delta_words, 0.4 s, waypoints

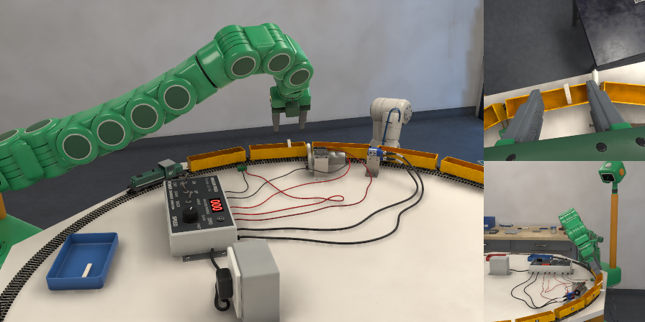R 106 494 1316, 1 87 50, 100 -4 6, 56. Camera 599, -1 41 91, 100 3 0

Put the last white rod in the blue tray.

R right 1 down 5 away 4 tipaway 0
